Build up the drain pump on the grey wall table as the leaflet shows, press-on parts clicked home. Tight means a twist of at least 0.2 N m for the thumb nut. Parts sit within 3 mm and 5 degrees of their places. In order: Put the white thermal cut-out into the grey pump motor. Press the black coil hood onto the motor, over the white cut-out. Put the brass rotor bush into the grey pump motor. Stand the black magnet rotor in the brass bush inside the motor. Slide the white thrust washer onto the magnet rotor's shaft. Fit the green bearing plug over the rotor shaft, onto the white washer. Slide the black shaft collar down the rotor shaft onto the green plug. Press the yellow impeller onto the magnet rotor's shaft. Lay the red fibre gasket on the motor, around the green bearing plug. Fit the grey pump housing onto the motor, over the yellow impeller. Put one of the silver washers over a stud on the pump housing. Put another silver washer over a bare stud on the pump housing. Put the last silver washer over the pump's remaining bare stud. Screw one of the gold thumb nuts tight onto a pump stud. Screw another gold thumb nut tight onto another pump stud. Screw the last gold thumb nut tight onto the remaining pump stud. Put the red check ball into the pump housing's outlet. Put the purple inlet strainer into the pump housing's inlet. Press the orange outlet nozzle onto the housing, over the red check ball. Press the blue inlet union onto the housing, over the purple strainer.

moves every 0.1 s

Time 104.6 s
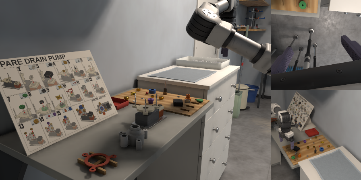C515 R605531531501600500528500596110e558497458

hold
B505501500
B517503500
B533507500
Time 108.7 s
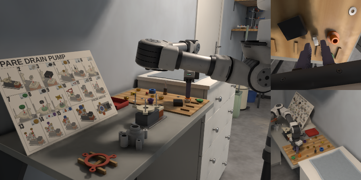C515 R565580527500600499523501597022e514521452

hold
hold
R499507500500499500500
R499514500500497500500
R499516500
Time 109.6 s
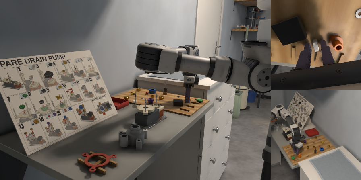C515 R564586526500600500520500598022e513524452

R500500500500500500478
hold
hold
hold
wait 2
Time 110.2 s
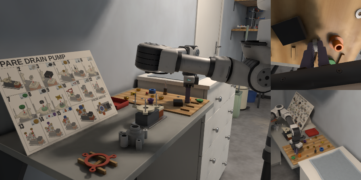C515 R564586526500600499520501598009e513524452

R500498500
R500493500
R500486500
R498475498
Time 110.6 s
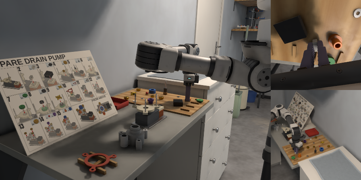C515 R564584526500600500520500598009e514523452

R495466495500501500500
R485465486500504500500
R475470476500507500500
R468479468500509500500
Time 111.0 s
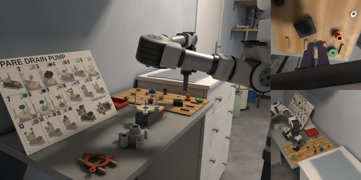C515 R558570521500600500526500597009e514518442

R466486465499509500500
R465490464499509500500
R464493464499510500500e511502449
R463494463499510501500e516494449
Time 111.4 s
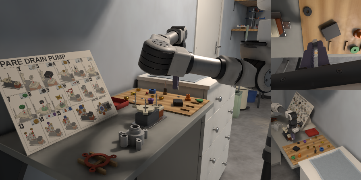C515 R546565508501600500537500593009e517520420

R464494463499509501500e517498453
R464496464500509500500e519500455
R464501465500509500500e521498459
R470511470500508500500e518503466
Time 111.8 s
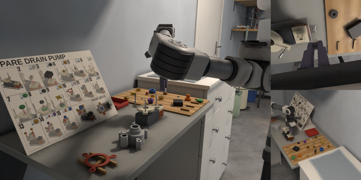C515 R529564490501600500551500586009e525519401

R478520477499506501500e511513476
R487521487
R495517495500501500500
R499510500
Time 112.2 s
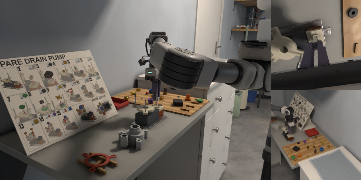C515 R522571484500600500556500583009e528524395

R500504500500500500500
hold
hold
hold
R501504500
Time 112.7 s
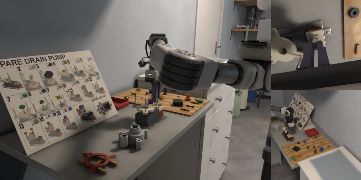C515 R522572484500600500556500583009e528525394

R501507499500501500500
R501507499
R500505499
R500505500
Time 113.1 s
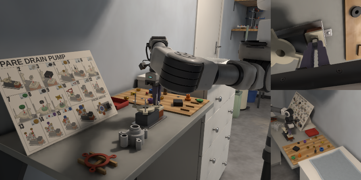C515 R523575483500600500556500583009e528526394

R500505500
R500504500
R500504500
hold
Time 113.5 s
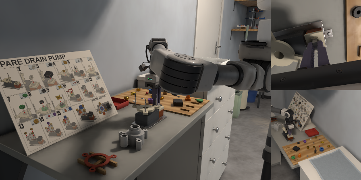C515 R523577484500600499556500583009e528527394

hold
hold
R500500500500500500510
R500500500500500500509
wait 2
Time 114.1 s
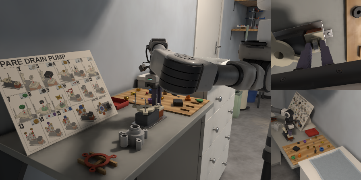C515 R523577484500600499556500583018e528527394

R500496500
R500488500
R500476500
R500463500
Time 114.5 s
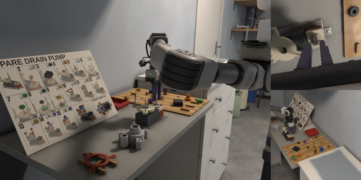C515 R523570484500600500556500583018e528525394

R504456505500498500540
R511457513500496500540
R520472524500492500540
R529494535500488500540
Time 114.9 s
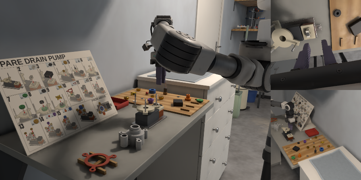C515 R529555491500600500549500587034e527514400

R533511541500486499535
R534519542500485499500
R534523541500484500500
R533526539501484500500
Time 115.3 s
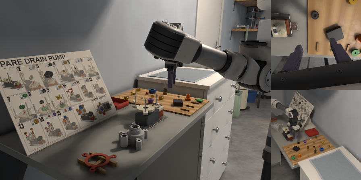C515 R543563508500600499529501596062e521508419

R529530535501486500500e492493544
R524535528501488500500
R516534519501491500500
R508528509
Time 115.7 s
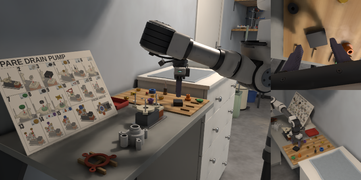C515 R551577519500600499513501599062e518507435

R502518503
R500508501500500499500
R500502500
hold
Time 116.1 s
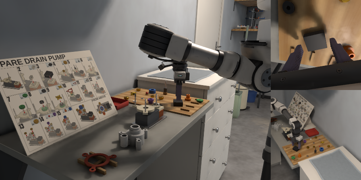C515 R552580519501600499513501599062e517510436

hold
hold
R500507500500499501500
R500515500
R500517500
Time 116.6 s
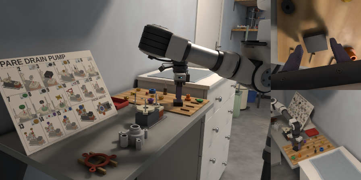C515 R552583519500600499512501599062e516510437

R499513500501500500500
R500507500
R500503500
hold
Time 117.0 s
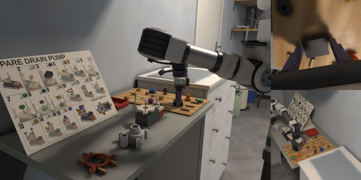C515 R551587519500600500512500599062e516512437

R500500500500500500478
hold
hold
hold
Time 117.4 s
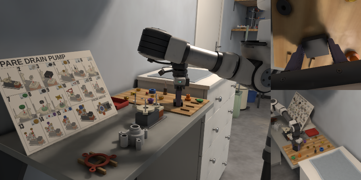C515 R551587519500600500512500599049e516512437

hold
hold
R500499500
R500492500
R499483499500499500500
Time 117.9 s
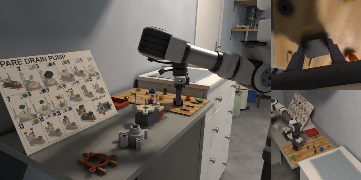C515 R551584519500600500512500599049e516512437

R496473496500494500500
R493467492500489500500
R490467488500484500500e504497481
R488472485500482500500e502505478
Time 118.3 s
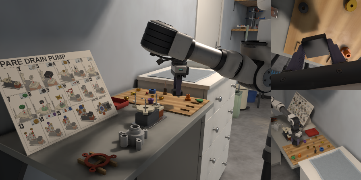C515 R548571515500600501495499600049e518507431

R485477483499480500500
R483479481499480500500
R483481479500480500500
R482483478500481500500
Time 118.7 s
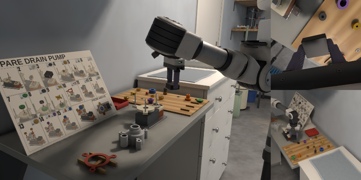C515 R541563507500600500466500594049e522505420

R482485477500481500500e511498473
R481485478500480500500e506509475
R481486477500480500500e507509476
R480487477500480500500
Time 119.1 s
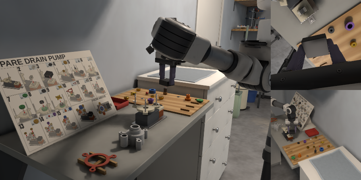C515 R534556497500600500441500581049e525507408

R480489476500480500500
R480492476499481500500
R480501475499482500500
R480512476500483500500
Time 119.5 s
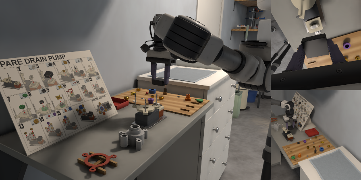C515 R525555487500600500421500561049e531506398

R487528484500489500500
R495539494
R499536500
R500525500
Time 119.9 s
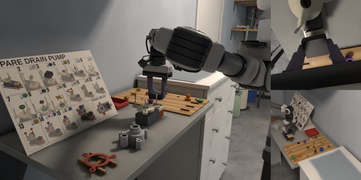C515 R523569484500600499417500556049e532512394

R500512500
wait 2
R500500500
hold
R500503500
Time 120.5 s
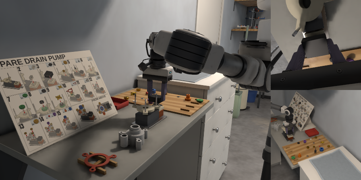C515 R523571484500600500417500556049e532513394

R500505500501499500500
R500505500
R500504499
R500504500
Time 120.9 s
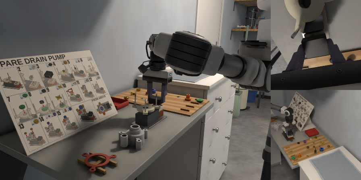C515 R523573484500600500417500556049e532514393

R500505500
R500507500
R500508500
R500507500
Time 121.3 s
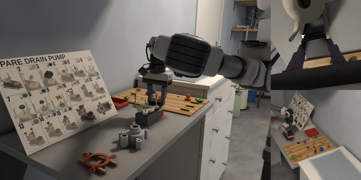C515 R523576484500600500417500556049e531515393

R500505500
R500504500
R500505500
R500507500
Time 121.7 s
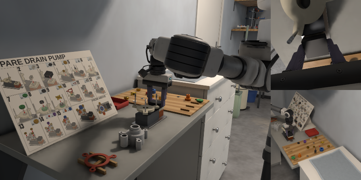C515 R523577484500600500417499556049e531516393

R500509500
R500510500
R500510500
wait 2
R500506500
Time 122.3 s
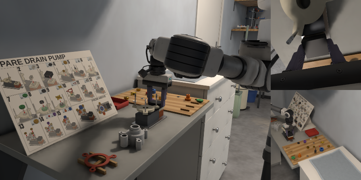C515 R523577484500600500417500556049e531516394

R500502500
R500499500
R500497500
hold
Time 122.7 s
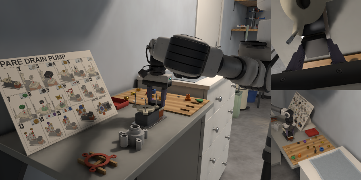C515 R523577484500600500417500556049e531516393

R500496500
hold
hold
R500496500500500500510
R500496500500500500509
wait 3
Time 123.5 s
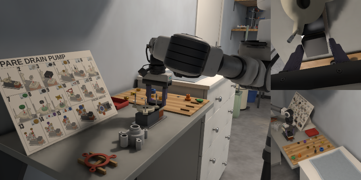C515 R522576484500600500417500556058e531515393

hold
R500497500
R501490500
R501477500
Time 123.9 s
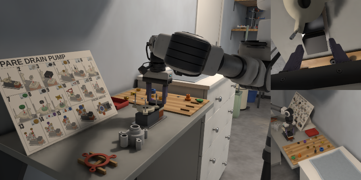C515 R523573484500600500417500556058e531514394

R500465499
R500457505500500500474
R500457516
R500467531
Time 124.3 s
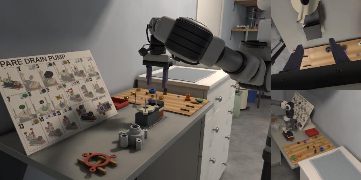C515 R523556488500600500417499556058e532507396

R501485545
R501501554
R501509556e473511555
R501511556e475517555
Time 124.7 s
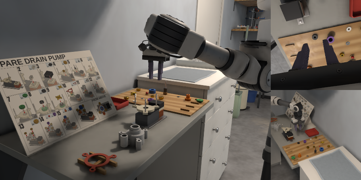C515 R523556510500600500417500556032e523504417

R501513555e482512555
R501514555
R501515555
R500518553
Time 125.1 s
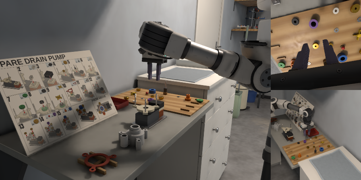C515 R524561533500600499417500556032e517508440

R500523551
R501529544
R500535535
R500535522
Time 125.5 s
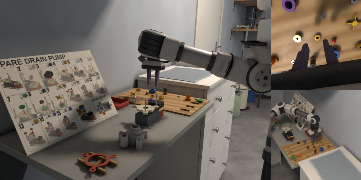C515 R524574550500600499417501556032e516514459

R500528510
R499518502
hold
hold
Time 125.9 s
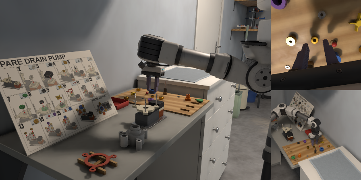C515 R524580551500600500417500556032e516518461

R500500500
hold
R501504500
R501512498
R501516498
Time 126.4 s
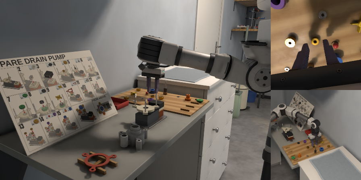C515 R524583551500600500417500556032e516519461

R501516498
R501511499
hold
R500501500
